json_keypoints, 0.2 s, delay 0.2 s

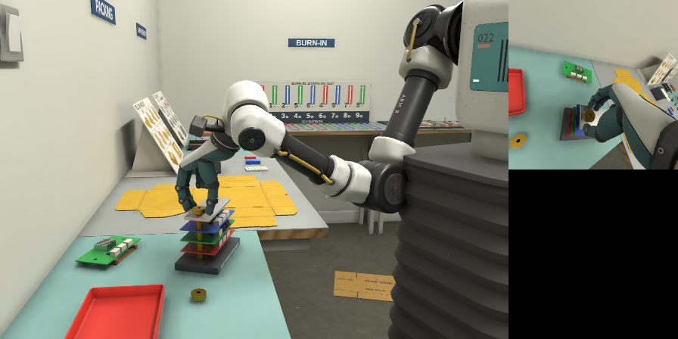R 499 -282 931, 1 1 -100, 45 -89 0, 35, tips 15 22 124, 24 71 125, 6 72 125, -10 40 66, -21 39 60. Base. Camera 757 500 1190, -42 -88 -22, -90 43 0
{"arm": {"points": [498.1, -282.5, 1050.7, 486.4, -257.4, 930.8, 511.1, -306.2, 930.6], "thumb": [14.8, 22.0, 124.3], "index": [24.1, 71.4, 125.0], "middle": [6.4, 71.9, 124.9], "ring": [-9.9, 40.3, 66.0], "little": [-21.5, 39.3, 59.5]}, "base": [0.0, 0.0, 0.000]}

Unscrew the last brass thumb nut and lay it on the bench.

{"arm": {"points": [500.4, -280.1, 1051.0, 502.2, -253.3, 930.9, 498.1, -307.9, 931.2], "thumb": [14.7, 21.8, 124.3], "index": [24.2, 71.3, 125.0], "middle": [6.4, 72.3, 124.9], "ring": [-9.9, 40.3, 66.1], "little": [-21.4, 38.8, 59.5]}, "base": [0.1, 0.1, 0.000]}
